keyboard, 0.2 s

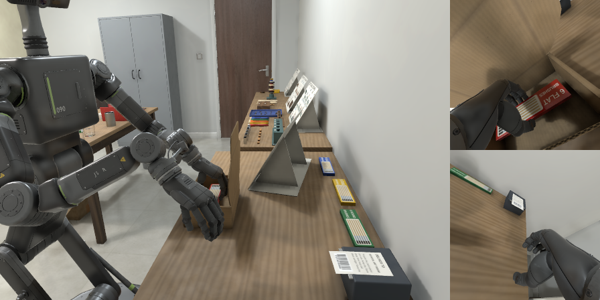R -69 394 623, 8 100 -4, 88 -9 -46, 58, tips 15 10 124, 21 83 125, 4 83 126, -13 84 122, -28 86 109. L -62 484 966, 2 100 -1, -99 2 14, 42, tips 14 -17 124, 21 -74 125, 4 -74 125, -13 -74 122, -27 -70 109. Base. Camera 535, -1 31 95, 100 4 0

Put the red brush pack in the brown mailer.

L> f22 x15 thumb 0 2 1 index 0 -2 0
